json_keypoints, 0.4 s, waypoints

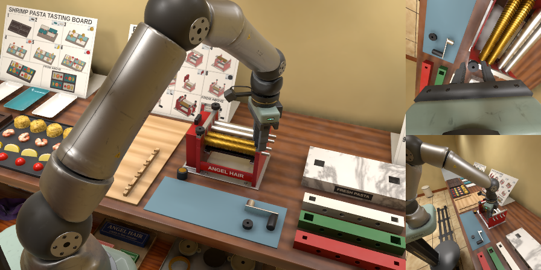R 544 -230 160, 0 -1 -100, 86 51 -1, 36. Base. Camera -286 -372 777, 76 28 -59, 35 -94 2
{"arm": {"points": [544.7, -229.3, 280.5, 520.5, -244.5, 160.7, 568.3, -216.0, 160.3]}, "base": [0.0, 0.0, 0.000]}

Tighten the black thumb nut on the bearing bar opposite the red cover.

{"arm": {"points": [544.5, -229.0, 280.5, 534.6, -228.4, 160.5, 554.3, -231.9, 160.5]}, "base": [0.0, -0.1, 0.000]}
